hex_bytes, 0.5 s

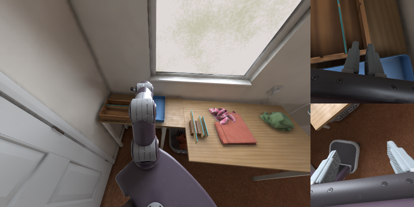R 437 510 -98, 17 92 34, 87 2 -49, 94. L -195 719 654, -58 78 25, 39 0 92, 16. Base. Head 47 50. Camera 843, 0 76 65, 100 0 0

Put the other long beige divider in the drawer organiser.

8038058038008008000003A89EB42B5EB870A69D47800800800800800
